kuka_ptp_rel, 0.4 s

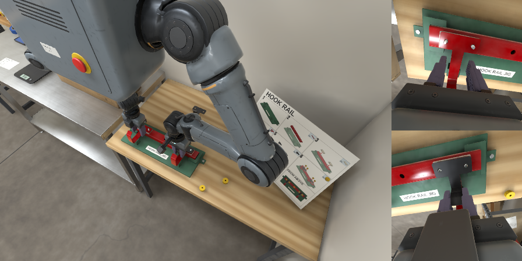R joints -11 43 -67 117 -15 -72 88, 87 -137 84, 0 0 -100, 0 -100 0, 24. L joints -1 37 -75 110 -29 -72 -75, 98 100 69, 0 0 -100, -1 -100 0, 42. Torso joints 714. Base. Camera -300 -445 917, 51 30 -81, 50 -87 -1

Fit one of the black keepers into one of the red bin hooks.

R: PTP_REL {A1 0.42, A2 -0.31, A3 -0.44, A4 -0.90, A5 0.42, A6 0.52, A7 -0.21}
R: GRIP(0.5)
L: PTP_REL {A1 -5.47, A2 -13.68, A3 20.33, A4 -5.59, A5 -16.72, A6 -6.44, A7 -3.19}
